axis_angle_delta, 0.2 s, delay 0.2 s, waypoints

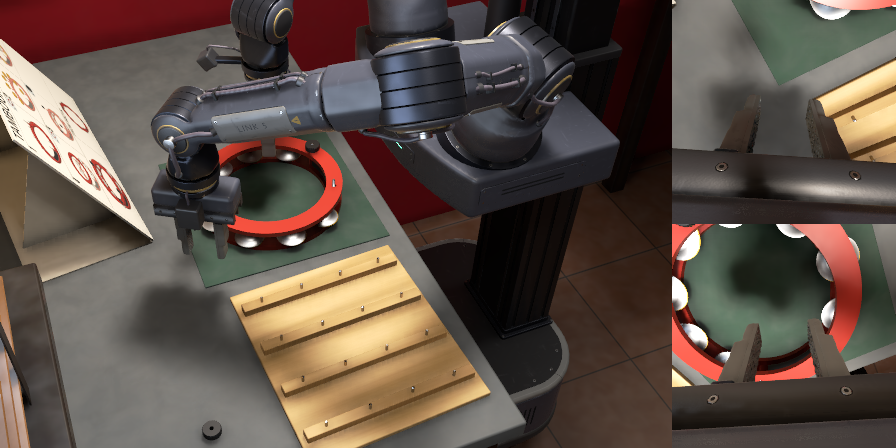R 379 11 901, 0 0 -100, -39 -92 0, 40. L 537 186 884, 0 0 -100, -85 53 0, 40. Camera 681 1041 1766, -27 -66 -70, -93 37 0

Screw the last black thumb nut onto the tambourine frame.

right position: 2.7 0.8 -0.1; rotation: 0.00 0.00 1.00 22.5
left position: 1.2 4.4 0.0; rotation: 0.00 0.00 1.00 22.0
